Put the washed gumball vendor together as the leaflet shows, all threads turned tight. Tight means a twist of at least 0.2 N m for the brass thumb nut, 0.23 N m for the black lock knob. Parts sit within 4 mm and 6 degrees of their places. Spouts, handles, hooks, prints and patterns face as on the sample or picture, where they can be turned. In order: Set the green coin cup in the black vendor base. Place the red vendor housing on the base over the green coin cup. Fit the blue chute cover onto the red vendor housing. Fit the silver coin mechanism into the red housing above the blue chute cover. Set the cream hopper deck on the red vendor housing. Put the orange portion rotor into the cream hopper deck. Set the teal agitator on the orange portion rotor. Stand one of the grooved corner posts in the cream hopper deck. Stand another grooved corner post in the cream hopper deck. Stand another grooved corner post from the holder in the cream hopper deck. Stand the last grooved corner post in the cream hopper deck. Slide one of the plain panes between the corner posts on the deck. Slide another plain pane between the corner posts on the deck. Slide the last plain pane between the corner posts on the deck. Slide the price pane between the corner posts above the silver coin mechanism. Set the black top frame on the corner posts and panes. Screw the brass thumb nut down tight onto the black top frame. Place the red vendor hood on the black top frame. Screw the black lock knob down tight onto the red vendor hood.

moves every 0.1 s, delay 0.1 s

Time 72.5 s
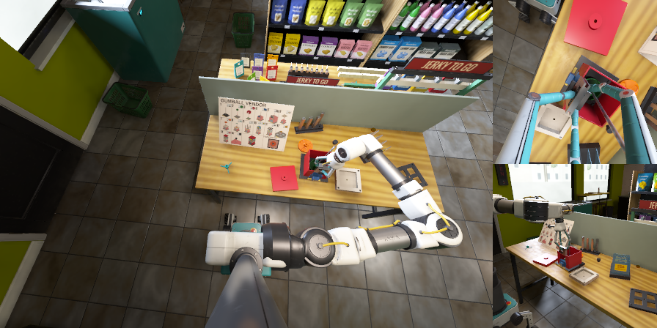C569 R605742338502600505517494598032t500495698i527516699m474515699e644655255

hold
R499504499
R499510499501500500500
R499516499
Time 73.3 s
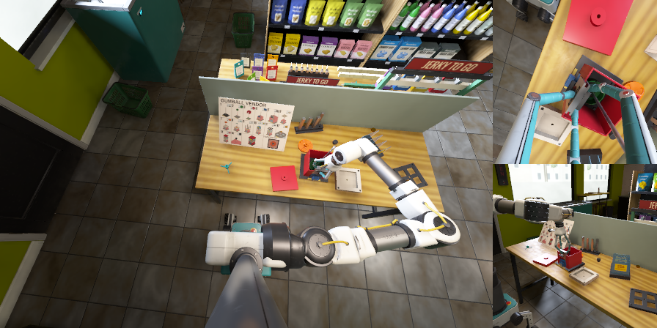C569 R605749338502600506517494598032t500494698i527516699m473515699e643656256

R499511499
R499508499
R499506499i462483486
R499503499
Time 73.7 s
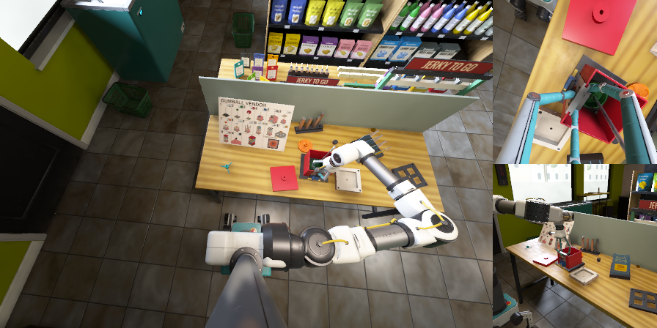C569 R605755338502600506517494598032t500494698i527516699m473515699e643657257

R499502499
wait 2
Rt500513495i471487490m529487490
Rt500505499i490496498m510495498
Rt500499500i501500500m499500500
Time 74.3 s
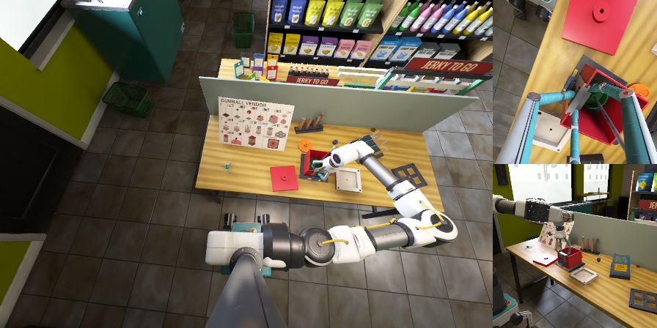C569 R606755338502600506517494598034t500493698i528516699m472516699e644657258

Rt500499500i501501500m499501500
Rt500498500i501501500m499501500
Rt500498500i501501500m499501500
Rt500492500i504503500m495503500
Rt500477500i511506500m489507500
Rt500472500i513507500m487507500
Rt500481501i508504500m493504500
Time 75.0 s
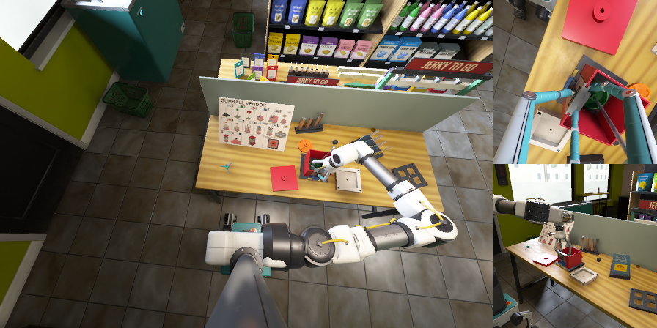C569 R606756338502600506517494598051t500482698i533520699m466519699e643657258

Ri501501500m499501500
Ri497498501m503499501
Ri496498500m504498500
Ri496498500m504498500
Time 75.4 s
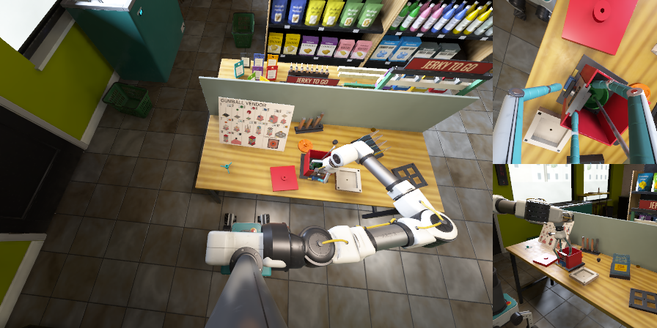C569 R606756338502600506517494598074t500462699i540523699m460523699e643657258

Ri496498500m504498500
Ri496498500m504498500
Ri496498500m504498500
hold
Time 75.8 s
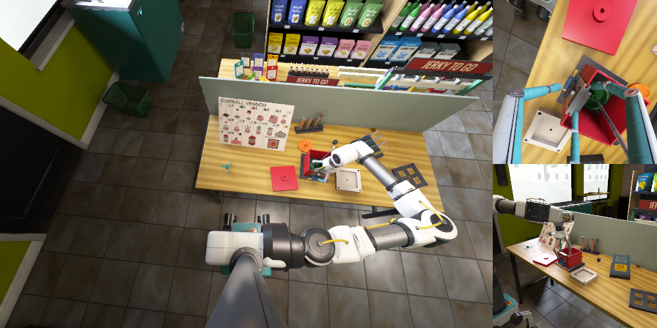C569 R606756338502600506517494598067t500463699i536521699m464521699e643657258

Rm501499500
hold
R498496499
R498488499
R499479499
R499474499
